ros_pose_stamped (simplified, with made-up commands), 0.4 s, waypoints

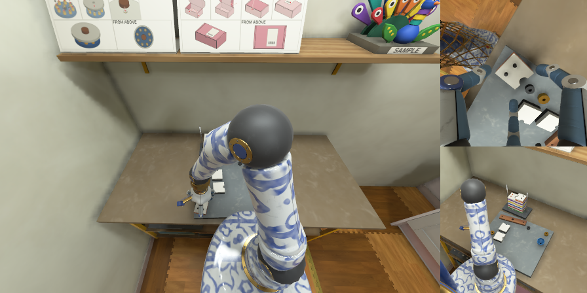R 269 242 85, -4 8 -100, 100 9 -4, 82, tips 0 -49 146, 43 24 146, -42 24 147. Base. Camera 19 148 777, 66 1 -75, 1 -100 0
pose: {position: {x: 0.2689, y: 0.2419, z: 0.0852}, orientation: {x: -0.674, y: -0.737, z: -0.015, w: 0.043}}
gripper: {position: 0.0817}
thumb: {thumb_x: 0.0000, thumb_y: -0.0487, thumb_z: 0.1465}
index: {index_x: 0.0426, index_y: 0.0242, index_z: 0.1465}
middle: {middle_x: -0.0423, middle_y: 0.0244, middle_z: 0.1466}
base: {forward: 0.0000, left: 0.0000, turn_left: 0.000}

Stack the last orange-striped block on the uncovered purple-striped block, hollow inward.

pose: {position: {x: 0.2642, y: 0.2393, z: 0.0392}, orientation: {x: -0.671, y: -0.740, z: -0.014, w: 0.042}}
gripper: {position: 0.0822}
index: {index_x: 0.0428, index_y: 0.0242, index_z: 0.1465}
middle: {middle_x: -0.0426, middle_y: 0.0247, middle_z: 0.1467}
base: {forward: -0.0001, left: 0.0015, turn_left: 0.000}
